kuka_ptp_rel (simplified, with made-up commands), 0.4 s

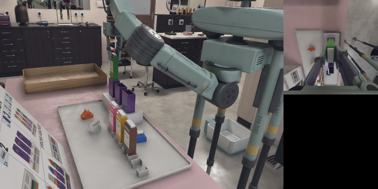R joints 16 118 70 89 61 108 -10, 400 -437 1102, 0 -1 -100, -96 27 0, 24. Torso joints 618. Base. Camera 978 371 1343, -63 -67 -40, -74 67 5

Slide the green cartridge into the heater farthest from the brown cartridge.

PTP_REL {A1 -1.66, A2 -3.64, A3 2.73, A4 6.35, A5 2.62, A6 -4.70, A7 -1.85}
GRIP(15.8)
